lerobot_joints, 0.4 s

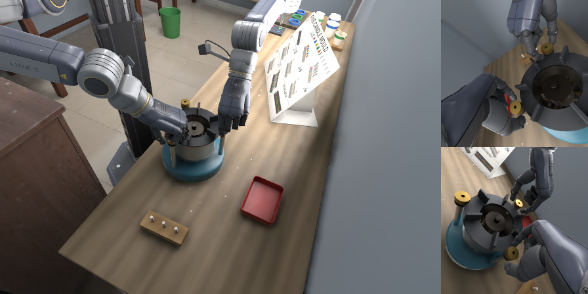R joints 43 97 -103 102 100 -39 -11, 461 -62 167, 1 0 -100, 42 91 0, 18, tips 14 24 124, 17 70 125, 7 45 63, -10 43 56, -22 42 51. L joints 46 88 -95 103 77 -50 17, 490 85 168, 0 1 -100, -71 71 1, 20, tips 15 -23 124, 15 -71 126, 6 -43 74, -10 -40 64, -22 -40 58. Torso joints 588. Base. Camera 847 -221 649, -48 41 -77, 55 83 10
{"right_j1.pos": 43.0, "right_j2.pos": 97.1, "right_j3.pos": -102.8, "right_j4.pos": 102.2, "right_j5.pos": 100.4, "right_j6.pos": -39.3, "right_j7.pos": -10.8, "right_grip.pos": 19, "right_thumb_x.pos": 13.8, "right_thumb_y.pos": 24.2, "right_thumb_z.pos": 124.3, "right_index_x.pos": 16.6, "right_index_y.pos": 70.4, "right_index_z.pos": 125.0, "right_middle_x.pos": 6.8, "right_middle_y.pos": 44.8, "right_middle_z.pos": 62.6, "right_ring_x.pos": -9.9, "right_ring_y.pos": 42.5, "right_ring_z.pos": 55.9, "right_little_x.pos": -21.8, "right_little_y.pos": 41.6, "right_little_z.pos": 50.7, "left_j1.pos": 45.7, "left_j2.pos": 88.0, "left_j3.pos": -95.0, "left_j4.pos": 103.3, "left_j5.pos": 76.5, "left_j6.pos": -50.1, "left_j7.pos": 16.8, "left_grip.pos": 20, "left_thumb_x.pos": 15.3, "left_thumb_y.pos": -22.6, "left_thumb_z.pos": 124.0, "left_index_x.pos": 15.0, "left_index_y.pos": -71.2, "left_index_z.pos": 125.6, "left_middle_x.pos": 6.3, "left_middle_y.pos": -43.1, "left_middle_z.pos": 73.7, "left_ring_x.pos": -9.8, "left_ring_y.pos": -39.9, "left_ring_z.pos": 63.8, "left_little_x.pos": -22.1, "left_little_y.pos": -39.9, "left_little_z.pos": 57.9, "t1.pos": 587.8, "forward.pos": 0.0, "left.pos": 0.0, "turn_left.pos": 0.0}

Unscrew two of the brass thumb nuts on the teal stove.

{"right_j1.pos": 39.5, "right_j2.pos": 103.2, "right_j3.pos": -106.8, "right_j4.pos": 111.4, "right_j5.pos": 67.6, "right_j6.pos": -41.0, "right_j7.pos": 48.8, "right_grip.pos": 20, "right_thumb_x.pos": 14.7, "right_thumb_y.pos": 22.6, "right_thumb_z.pos": 124.2, "right_index_x.pos": 16.4, "right_index_y.pos": 70.3, "right_index_z.pos": 125.1, "right_middle_x.pos": 6.8, "right_middle_y.pos": 43.8, "right_middle_z.pos": 65.6, "right_ring_x.pos": -9.9, "right_ring_y.pos": 41.5, "right_ring_z.pos": 57.9, "right_little_x.pos": -21.9, "right_little_y.pos": 41.3, "right_little_z.pos": 51.9, "left_j1.pos": 44.3, "left_j2.pos": 83.1, "left_j3.pos": -89.5, "left_j4.pos": 91.7, "left_j5.pos": 101.0, "left_j6.pos": -57.6, "left_j7.pos": -30.9, "left_grip.pos": 20, "left_thumb_x.pos": 15.4, "left_thumb_y.pos": -22.7, "left_thumb_z.pos": 124.0, "left_index_x.pos": 14.8, "left_index_y.pos": -71.5, "left_index_z.pos": 124.8, "left_middle_x.pos": 6.1, "left_middle_y.pos": -43.3, "left_middle_z.pos": 74.2, "left_ring_x.pos": -9.8, "left_ring_y.pos": -39.9, "left_ring_z.pos": 65.8, "left_little_x.pos": -21.0, "left_little_y.pos": -39.6, "left_little_z.pos": 59.2, "t1.pos": 586.5, "forward.pos": -0.1, "left.pos": -0.1, "turn_left.pos": 0.0}
